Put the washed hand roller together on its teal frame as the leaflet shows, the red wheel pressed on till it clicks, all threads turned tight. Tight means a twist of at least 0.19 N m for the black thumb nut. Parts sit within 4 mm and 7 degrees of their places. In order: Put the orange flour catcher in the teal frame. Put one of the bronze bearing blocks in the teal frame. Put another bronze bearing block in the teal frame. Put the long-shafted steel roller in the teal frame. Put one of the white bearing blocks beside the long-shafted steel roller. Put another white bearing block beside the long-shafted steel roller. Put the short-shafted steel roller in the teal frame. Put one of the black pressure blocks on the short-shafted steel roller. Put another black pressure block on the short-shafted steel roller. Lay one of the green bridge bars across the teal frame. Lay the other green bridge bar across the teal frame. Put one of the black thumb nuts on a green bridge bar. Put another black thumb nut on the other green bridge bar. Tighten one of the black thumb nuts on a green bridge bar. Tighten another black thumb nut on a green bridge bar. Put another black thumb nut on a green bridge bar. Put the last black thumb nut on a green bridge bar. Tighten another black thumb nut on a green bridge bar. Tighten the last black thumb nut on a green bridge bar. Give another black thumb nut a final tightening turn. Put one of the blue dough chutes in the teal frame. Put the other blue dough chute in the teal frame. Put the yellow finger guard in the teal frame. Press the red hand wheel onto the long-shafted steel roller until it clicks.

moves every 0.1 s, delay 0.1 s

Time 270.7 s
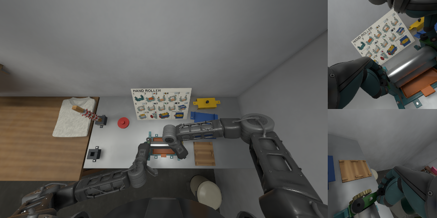C569 R528687250501600499552499415017t514529624i524561625m507561625r490540562e593607268 L475688250499600500490500401016t517471624i524440625m506440625r490460563e384625205 E500569

R501500499500557500500t504522492i498488496m499491496r500501497 L500501499499557499500m500511495r500500497
R501500499499553501500t504524491i498487495m499490495 L499500499499554499500
R500500499500548501500r500501497 L499500500500549500500t499477492m499512495r500499497
R500500499500544500500e532493472 L499500500500544499500
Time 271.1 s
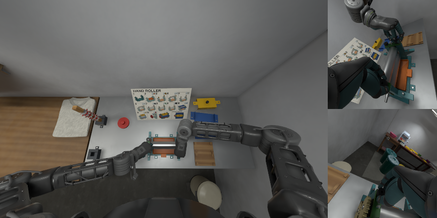C569 R527687250500600498464499407017t514529624i524561625m506561624r490541558e614607253 L475688250500600500415500448016t517471624i524439625m506439625r490459559e371606223 E500569

R500500498500541500500t505524492m500490496r500501498 L499500501499540499500
R500500498500539501500 L499500501499539500500m500513494r500499498e508477549
R500499498500539501500 L500500501500540500500
R500499498500539500500 L500500502500540500500
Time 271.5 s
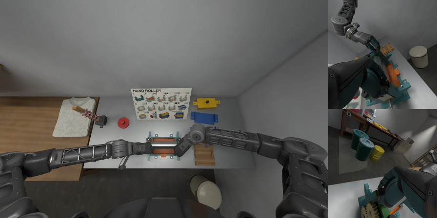C569 R527687250500600499423499437017t514529624i524561625m506561624r490542556e622605245 L475688250501600499400501495016t516471624i524440625m506439625r490458557e372599236 E500569

R500500498500540500500 L500500502500540500500
R499500498500540500500 L500500502500541501500
R499500498500540500500 L500500502500542500500
R499500498500541501500 L500500502500542500500
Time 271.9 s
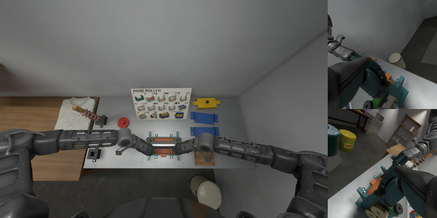C569 R527687250500600498401500489017t514529624i524561625m506561625r490542556e629603233 L474688250501600499413501550016t516471624i524440625m506439625r490458556e379593253 E500569

R499500498501542501500 L501500502500542500500
R499499498501542500500t506524492r500501500 L501500502500543501500
R498499498500546500500 L501500501500547501500
R498500499500552500500 L501500501500553500500e546501531
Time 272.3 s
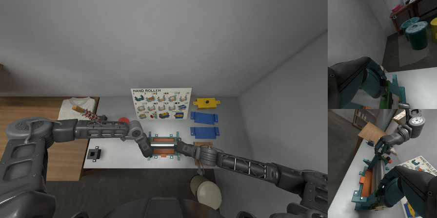C569 R527687250500600499412500547017t514529624i524561625m506561625r490543556e631608217 L474688250501600499457501590016t516471624i524440625m506439625r490458556e391595264 E500569

R498500499501557500500e470538452 L501500501500558500500
R498499499501560500500 L501500501500561500500t499477492i498510496r500499500
R498499500501562500500 L502501501501562500500
R498500500500563500500e433542457 L502500500501562500500e554494519
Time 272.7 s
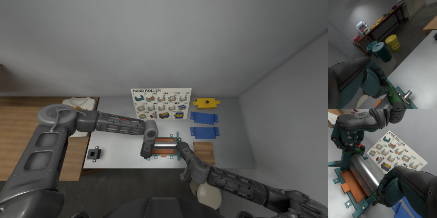C569 R527687251499600499470500595017t514529624i524561625m506560625r490543556e620622198 L474688250500600498534502594016t516471624i524440625m507439625r490458556e410595275 E500569

R498499500500552500500 L502500500500551501500
R498499500500528499500 L502500500500528501500
hold
R498499500
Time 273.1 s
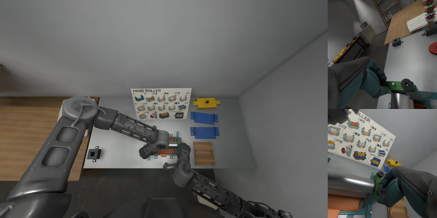C569 R527688251499600500538501593017t514529624i524561625m506561625r490543556e599635185 L474688251499600498585501552016t515471624i523440625m507439625r490457556e426593281 E500569

R498499500501500500500
hold
hold
R498499500500504500500t503514496i498492498m500495498 L501500500500506500500t499487497i499505499m499508497e501506498
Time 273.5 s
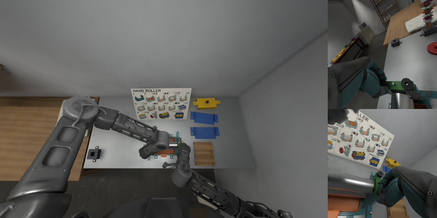C569 R527688251500600500539500592017t515529624i524561625m506560625r490543556e599635184 L474688251499600499586501551016t515471624i523440625m507439625r490457556e426593281 E500569

R498498500t500501500i500499500m500499500 L501499500t500499500i500501500m500501500e497509496
R498497500500483500500t500498500i500502500m500502500 L501498499500488500500t500502500i500498500m500498500e485510493
R498496500500457500500t500496500i500503500m500503500 L501497499501466500500t500503500i500496500m500496500
R498495500500443500500i500503499m500503499 L501496500501454500500t500502500
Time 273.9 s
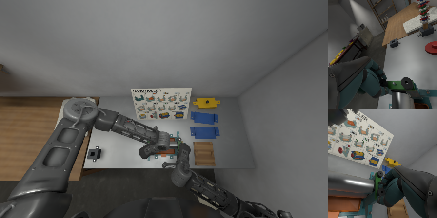C569 R527687251500600500525500597021t514527624i524564626m506563625r490543556e607631188 L474687251499600499581502559021t515473624i524438625m506437626r490457556e420596278 E500569

R498495499500440500500e560459544 L500495501500451500500t500502500
R499496499500439501500e552456550 L500497500500451500500t500500499
R501498499500440501500i500502500m500502500r500498504e541457550 L500499500500452500500t500499500i500498500m500498500r500501503e459500480
R501499499500446501500t501500500r500499505 L500500499500456499500r500503506
